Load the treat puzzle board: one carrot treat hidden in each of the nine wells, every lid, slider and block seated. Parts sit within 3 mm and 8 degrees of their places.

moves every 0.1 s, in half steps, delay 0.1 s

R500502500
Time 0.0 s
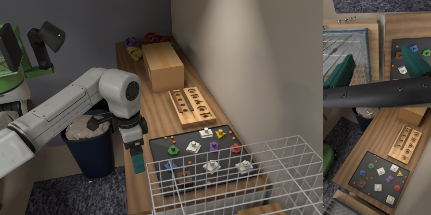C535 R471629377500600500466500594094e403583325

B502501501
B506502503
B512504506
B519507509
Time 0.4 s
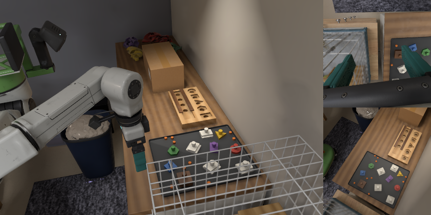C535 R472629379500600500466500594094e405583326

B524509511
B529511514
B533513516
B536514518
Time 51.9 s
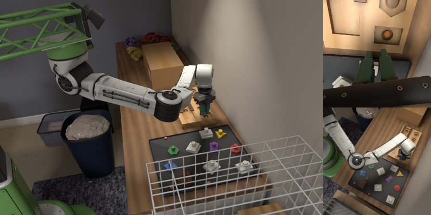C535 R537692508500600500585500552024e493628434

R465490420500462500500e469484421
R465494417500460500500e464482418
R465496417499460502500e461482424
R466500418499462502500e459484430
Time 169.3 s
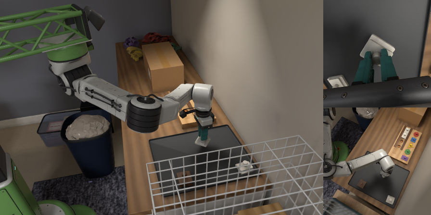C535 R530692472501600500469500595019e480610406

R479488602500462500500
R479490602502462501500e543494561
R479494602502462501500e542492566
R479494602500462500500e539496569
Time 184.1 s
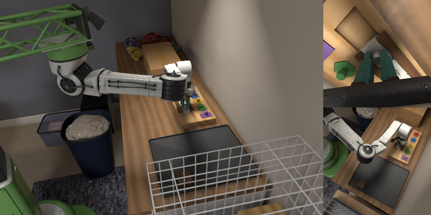C535 R516698537500600500406500533019e500619455

hold
hold
hold
hold
hold
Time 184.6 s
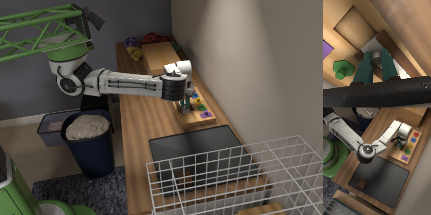C535 R516698537500600500406500533030e500619455

hold
hold
R500486500
R499468494500502500500
R498456467500508500500
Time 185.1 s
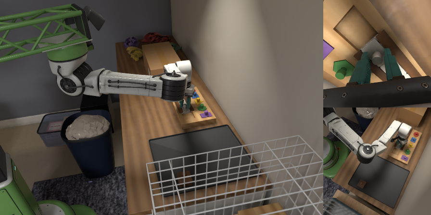C535 R516697537500600500406500533030e500619455

R495454437500514500504e492462434
R492464408499518502500e482464408
R491476394499522502500e475472402
R490488386500524500500
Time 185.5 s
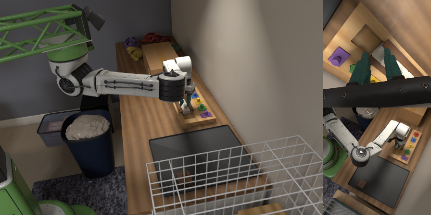C535 R515688525501600500409500541031e498613443

R490492386500524500500
R490496386499524502500e453482399
R490498386499524502500e448480403
R490500386500524500500e438486405
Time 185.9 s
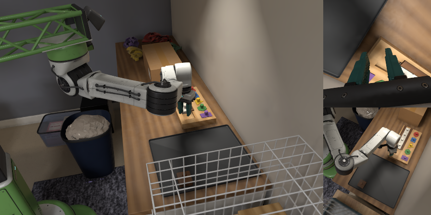C535 R514686501501600500417500556034e490610420

R491500384500524500500e431486407
R490504386499524502500e429484416
R490504386499524502500e426488423
R490506386500524500500e422488431
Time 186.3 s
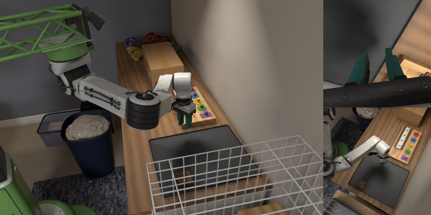C535 R512685477501600500429500570034e476607401

R490508386500526500500
R490508386500524500500
R490510386499524502500
R490512386499524502500e423490458
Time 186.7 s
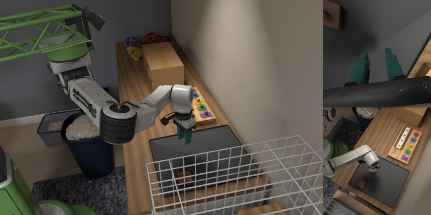C535 R510687450500600501444500583034e454606384

R490514389500524500500e427490463
R491518397500522500500e433494471
R493522411498518499500
R494528441498510499500
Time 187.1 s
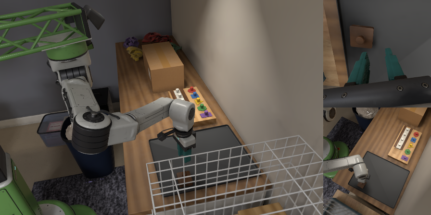C535 R508689430500600501457499590034e443606379

R498522467500504500500
R499520489
hold
hold
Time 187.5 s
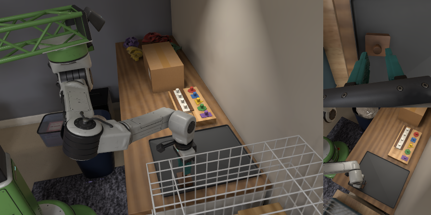C535 R507694421500600501462499592034e438608377

hold
R500516500
R500532500
R499542502
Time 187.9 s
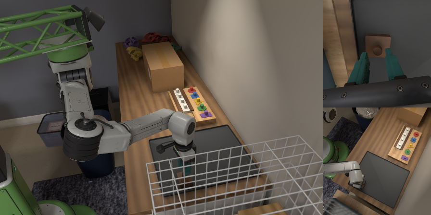C535 R507697421500600500462500592034e439611377

R499542502498500499467
R499530502
R500520500
hold
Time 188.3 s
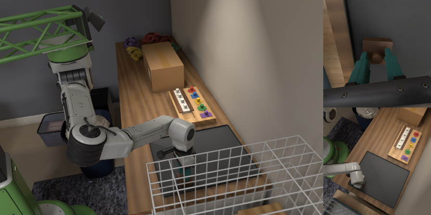C535 R507703421500600500462500592023e439615378

hold
R500502500
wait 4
R500486503
R501468511e503470500
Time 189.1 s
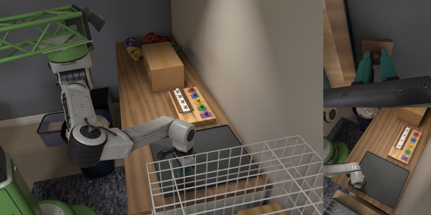C535 R507703421501600500462500592019e439615378

R505458541e521468507
R508460572e544472516
R511468594
R512472603502498501500
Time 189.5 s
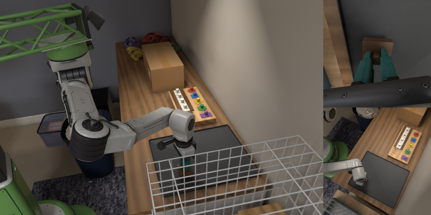C535 R508695429501600500462501592019e444610379

R513478607
R514484610500498500500
R514486610e581500553
R514488610500498500500e576494555
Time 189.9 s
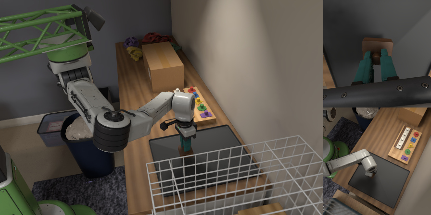C535 R511690454500600500461500592019e463611390

R514490610
R514492610
R514494610501498498500
R514496610
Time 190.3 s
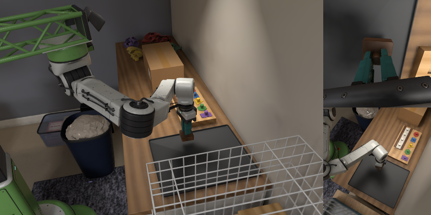C535 R514687477500600500460500592019e478612404

R512498611500498500500e565500587
R514498610500498500500e560498591
R514502610e553504593
R513506607503498500500e546508595
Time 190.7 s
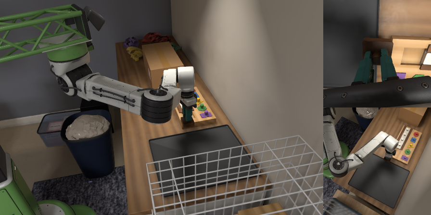C535 R517686501500600499459501591019e491614423

R513508598
R510512583501498498500
R507520555
R504522529
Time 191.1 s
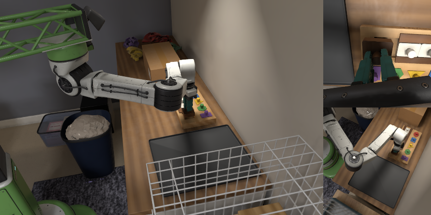C535 R519688520500600500457500590019e497616439

R501516511
hold
hold
hold
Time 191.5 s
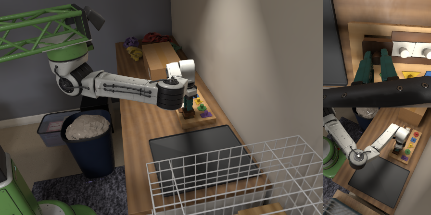C535 R519691523500600500457500590019e497618441

R500504500
R500508500
R500512500
R498514499
R498514499
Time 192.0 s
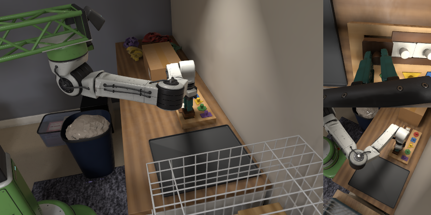C535 R519692523500600500457500590019e497619441

R500514500
R500514500
R500514500
R500512500
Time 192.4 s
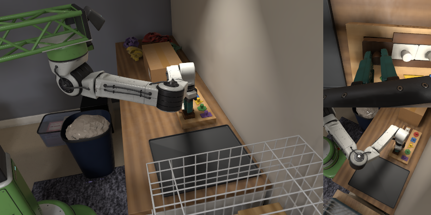C535 R519695522500600500457500590019e497621441

R500512500
hold
R500506500500500500511
hold
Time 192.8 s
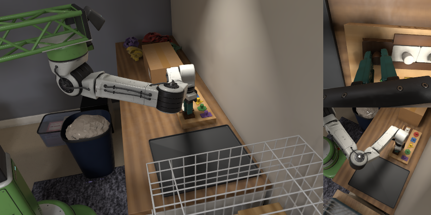C535 R519697522500600500457500590019e497622441

hold
hold
hold
hold
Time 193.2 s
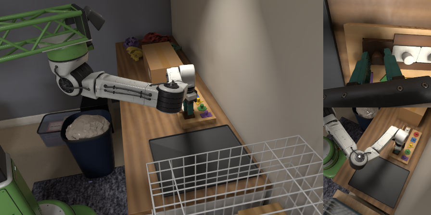C535 R519697522500600500457500590030e497622441

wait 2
R500490500e503482500
R500474500
R499448504
R496428507
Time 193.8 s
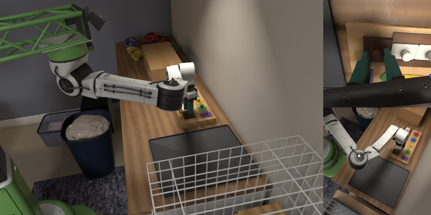C535 R519693522500600500457500590030e497619441

R496414520e507444511
R493412531e509442523
R492418532
R495430525
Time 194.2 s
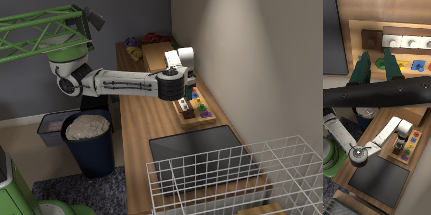C535 R518673528501600500457500590030e499607444

R497450513
R498466506
R500484503
hold
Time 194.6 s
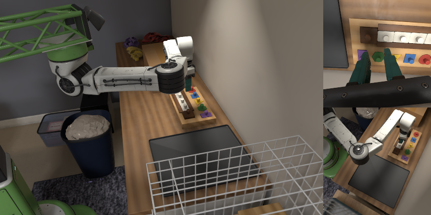C535 R518665530501600500457500590030e499604446

R500502500
hold
hold
hold
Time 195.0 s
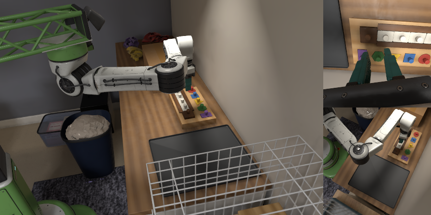C535 R518665530500600500457500590030e499603446

hold
hold
hold
hold
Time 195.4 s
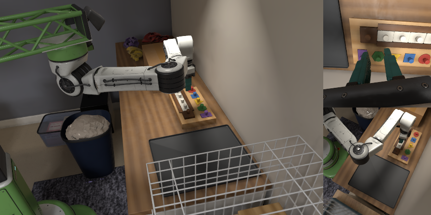C535 R518665530500600500457500590030e499603446

done
